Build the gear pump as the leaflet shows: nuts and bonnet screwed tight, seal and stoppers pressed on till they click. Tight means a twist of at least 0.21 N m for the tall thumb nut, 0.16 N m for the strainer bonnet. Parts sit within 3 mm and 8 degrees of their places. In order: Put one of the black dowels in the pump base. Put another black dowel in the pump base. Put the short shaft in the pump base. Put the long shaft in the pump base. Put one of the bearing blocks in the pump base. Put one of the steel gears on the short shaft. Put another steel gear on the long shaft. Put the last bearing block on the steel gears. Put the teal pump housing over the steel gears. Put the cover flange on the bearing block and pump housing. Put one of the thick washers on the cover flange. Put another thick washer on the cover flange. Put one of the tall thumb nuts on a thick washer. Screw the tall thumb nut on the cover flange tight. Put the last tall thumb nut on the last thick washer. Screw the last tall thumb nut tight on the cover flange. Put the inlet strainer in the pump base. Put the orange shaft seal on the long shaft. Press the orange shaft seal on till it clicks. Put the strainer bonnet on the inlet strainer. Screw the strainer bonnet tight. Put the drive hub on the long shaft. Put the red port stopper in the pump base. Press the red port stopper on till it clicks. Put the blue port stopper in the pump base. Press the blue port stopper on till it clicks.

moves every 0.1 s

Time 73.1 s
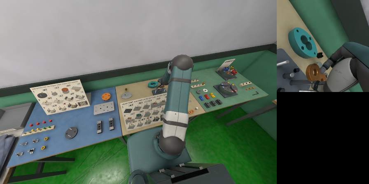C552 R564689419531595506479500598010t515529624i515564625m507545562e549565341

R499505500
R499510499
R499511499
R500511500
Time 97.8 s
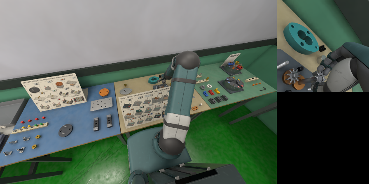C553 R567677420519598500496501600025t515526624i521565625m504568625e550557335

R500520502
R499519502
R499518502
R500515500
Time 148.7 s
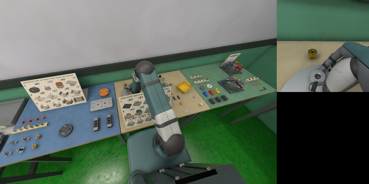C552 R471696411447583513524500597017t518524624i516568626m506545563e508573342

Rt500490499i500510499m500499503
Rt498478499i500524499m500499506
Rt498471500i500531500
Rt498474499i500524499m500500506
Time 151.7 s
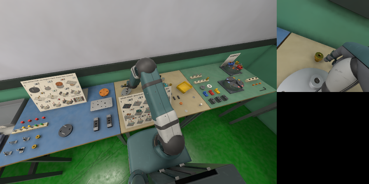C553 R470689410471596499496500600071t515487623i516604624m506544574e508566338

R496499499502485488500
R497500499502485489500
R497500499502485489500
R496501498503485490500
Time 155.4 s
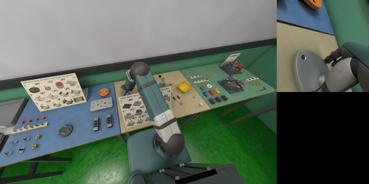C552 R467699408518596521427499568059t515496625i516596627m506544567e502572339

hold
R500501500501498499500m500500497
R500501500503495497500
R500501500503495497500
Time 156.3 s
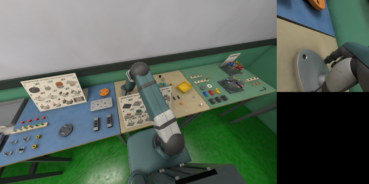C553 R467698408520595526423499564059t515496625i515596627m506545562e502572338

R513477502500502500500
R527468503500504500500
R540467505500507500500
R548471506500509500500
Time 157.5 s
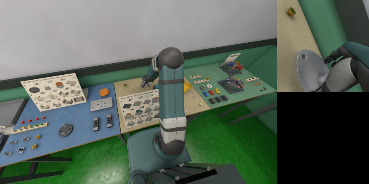C553 R524671414528594517452499588059t515496625i516596627m506545562e531550329

R558488508500511499500
R558489507501511499500
R558491507501511499500
R556494507500510499500
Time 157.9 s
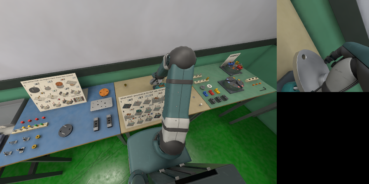C553 R548667418531594513467498594059t515496625i516596627m506545562e541549328

R548502506500509499500
R537508504500507500500t499525502i501473502
R521506502
hold
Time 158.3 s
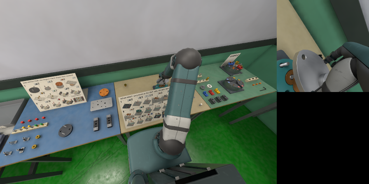C553 R563669419532594509477499597059t515496625i516596627m506545562e547552330

hold
hold
hold
hold
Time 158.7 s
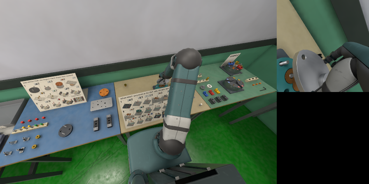C553 R564669419532594509477499597059t515496625i516596627m506545562e547552330

hold
R501499500
hold
R500499500500500500500
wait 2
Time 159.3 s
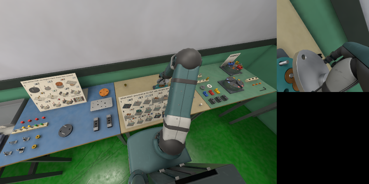C553 R564669419532594509477499597059t515496625i516596627m506545562e547552330

R501504500501501501500
R502510500501503502500
R501511500
R500510500t501524502
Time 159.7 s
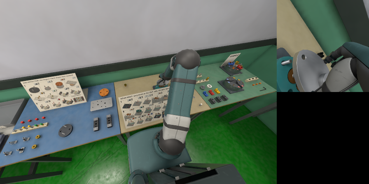C553 R564673419531595509479497598059t515496625i516596627m506545562e548554332

R500511499
R500514499
R500517500
R500517500
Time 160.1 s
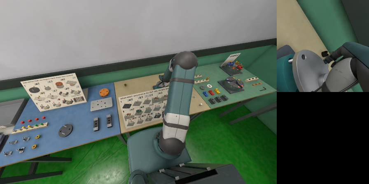C553 R564680419531595509479498598059t515496625i516596627m506545562e548558336

R500517500
R500516500
R500509500
hold
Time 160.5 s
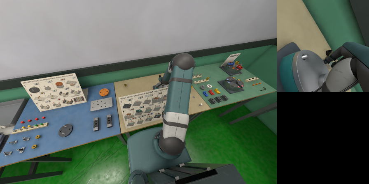C552 R564685420531595509479497598060t515495625i516595627m506545562e549562339

R500501499
hold
R500499500500500500500
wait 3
R500500500t501522502i500478501
Rt500509502i500491502
Rt500499500i500501500
Rt500498500i500502500
hold
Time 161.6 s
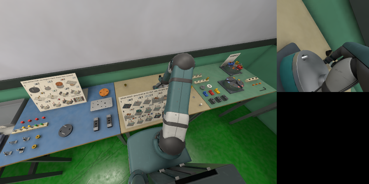C553 R564685420531595510479497598063t515492624i516597626m506545562e549562339

hold
Ri500501500
hold
hold
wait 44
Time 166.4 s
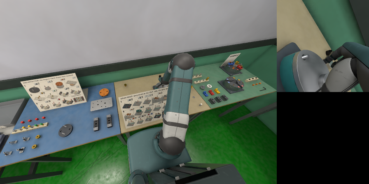C553 R564685420531595509479497598064t515492624i516598626m506545562e549562339

R501493500
R501485500
R500484499m500500501
R500489500t500498500i500503499m500499506
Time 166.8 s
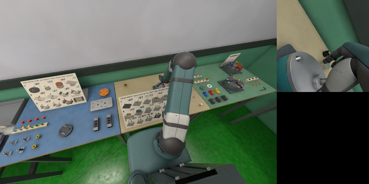C552 R564680420531595510479497598064t515493624i516598626m506545563e548559337

R500496500i500504499m500500507
Rt501498499i500505498m500500506
Rm500500506
R500499500m500499505
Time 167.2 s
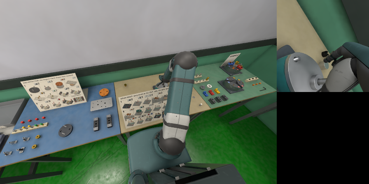C552 R564679419531595509479497598066t515491624i516600625m506544571e548558336

Rt500499500i500504499
hold
hold
hold
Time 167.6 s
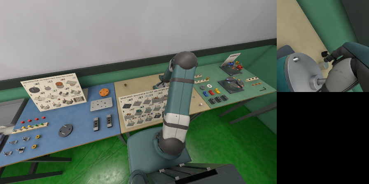C553 R564679420531595509479497598069t515490624i516604624m506543574e548558336

Rt500499500
Ri500501500
Rt500498499i500502499
Rt500499500
hold
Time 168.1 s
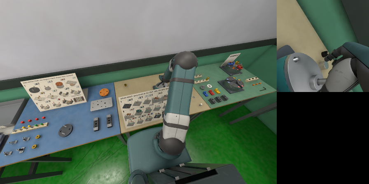C553 R564679420531595509479497598071t515488623i515606623m506543574e548558336

hold
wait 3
R512489499500503501500t500508501i500492502
R525479499499506502500t500516501i500481498
R539481496499510503500t500515499i500483497
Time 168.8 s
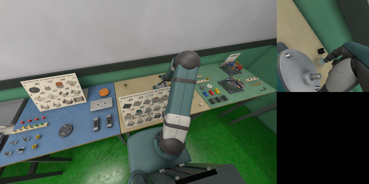C552 R570675419530595507484497599059t515496624i515596625m506543574e550555333

R549488494499513504500t500512494i500486489
R554494491500515504500t500512487i500488485
R555498487500516504500t501511485i501489488
R553502480500516505500t501511488i501490493
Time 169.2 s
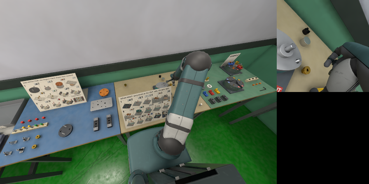C553 R591671415525597501506498600031t516513613i516577609m506543574e559555330

R551504475500517505500t501508494i501498498
R547507469500517505500t500503498i501497500
R542509463501517505500t500502499i500499500
R535511457501517505500t500505498i501494498m500500498
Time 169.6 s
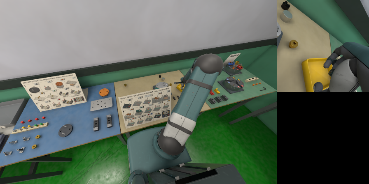C553 R610674402516599496531498595022t516520607i517572608m506543574e568555326

R528512452501516505500t500501499i500498499m499500500
R520513449502516505500t500505499i501493498m500500498
R513514447502515504500t500500501i499502502m500500501
R506515446502514504500
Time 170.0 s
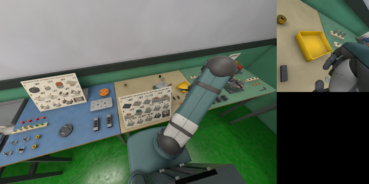C553 R619680381507600497553499585016t516524606i517567606m506543573e574553320

R501516446502514504500i499504501
R498517447502513504500
R495518449502512503500
R494519458501510502500
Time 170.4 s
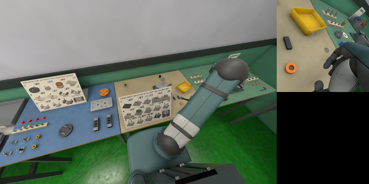C552 R617687358502600500569499572019t516523607i517571607m506543574e578552314

R495518469500507502500
R498511483
R499504494500501500500
hold
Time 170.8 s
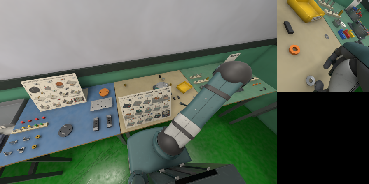C552 R615693350500600500574500567019t516523607i517571607m506543574e581554314

R501500500
hold
hold
R500509500
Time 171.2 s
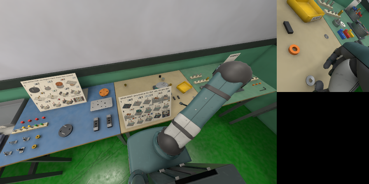C552 R615693350500600500574500567019t516523607i517571607m506543574e582554314

R501518500
R501523500
R500523500
R500516500
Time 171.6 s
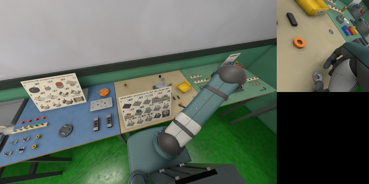C553 R616702350500600500574500567019t516523607i517571607m506543574e586562318

R500509500
hold
hold
Rt501505500i501496501
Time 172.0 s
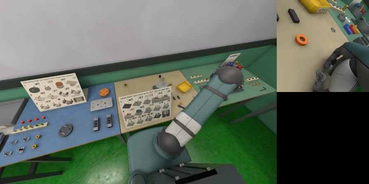C552 R616704350500600500574500567019t516523607i517571607m506543574e588564319

hold
Ri501495501
Ri500495500
Rt500501500i500495500
